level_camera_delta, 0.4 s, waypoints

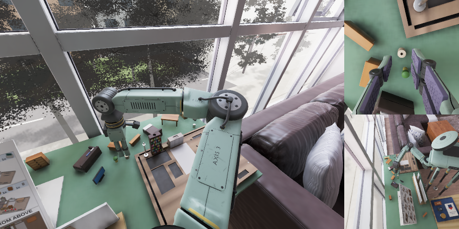R -209 465 365, 0 100 0, 23 0 -97, 34. Base. Head -4 37. Camera 532, 0 60 80, 100 0 0

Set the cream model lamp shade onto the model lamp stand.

R500544500500500500500 B500500500
